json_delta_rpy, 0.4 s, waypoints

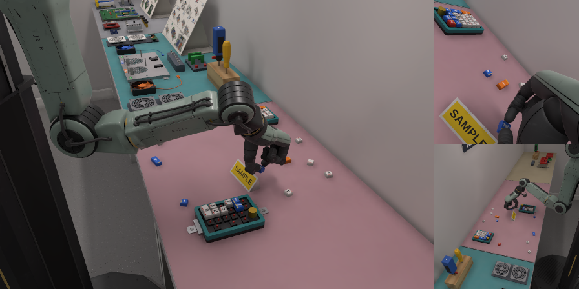R 496 120 54, -2 -2 -100, 66 75 -3, 4, tips 23 39 128, 25 71 131, 8 54 76, -13 52 68. Base. Camera 487 -620 603, -12 83 -54, 99 14 0

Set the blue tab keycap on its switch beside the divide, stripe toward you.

{"arm": {"position": {"x": -22.0, "y": -90.3, "z": -9.7}, "rotation": {"roll": -1.9, "pitch": 0.7, "yaw": -20.4}, "grip": 0.00, "thumb": {"thumb_x": 0.6, "thumb_y": 5.0, "thumb_z": -2.1}, "index": {"index_x": 1.0, "index_y": -6.0, "index_z": -3.1}, "middle": {"middle_x": 0.0, "middle_y": -0.8, "middle_z": 0.7}, "ring": {"ring_x": 0.1, "ring_y": -0.8, "ring_z": 0.5}}}
